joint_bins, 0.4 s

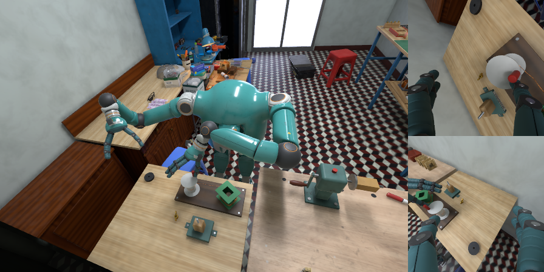R joints 26 70 47 112 -80 98 -99, 422 -409 277, 62 46 -64, 59 -80 0, 126, tips 0 -75 146, 12 74 147, -12 74 147. L joints 107 30 -65 114 -119 77 -118, 426 -155 161, 44 -47 -76, -51 57 -65, 126, tips 0 72 147, 12 -74 147, -12 -74 147. Torso joints 445. Base. Camera 849 133 830, -68 -26 -68, -25 96 -12

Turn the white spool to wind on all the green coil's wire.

129 129 127 128 128 127 129 255 128 128 128 128 128 128 128 128 128 140 93 122 76 127 118 117 255 128 129 128 128 128 128 128 128 128 128 128 128 128
